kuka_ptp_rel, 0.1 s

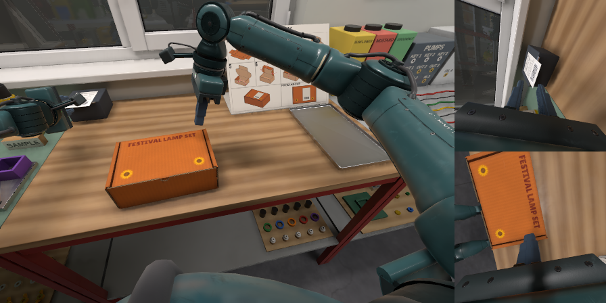R joints 91 27 -75 81 96 -94 -32, 522 -77 938, 1 25 -97, 100 -3 0, 0. L joints 98 38 -117 72 20 -31 4, 757 290 914, 94 4 -33, -33 -1 -94, 27. Torso joints 274. Base. Camera 109 -24 1207, 70 -21 -68, -29 -96 0

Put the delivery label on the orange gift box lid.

R: PTP_REL {A1 0.00, A2 -0.10, A3 -0.03, A4 -0.18, A5 -0.01, A6 -0.01, A7 -0.07}
L: PTP_REL {A1 -4.30, A2 -0.26, A3 3.79, A4 -2.02, A5 -8.89, A6 0.02, A7 4.88}
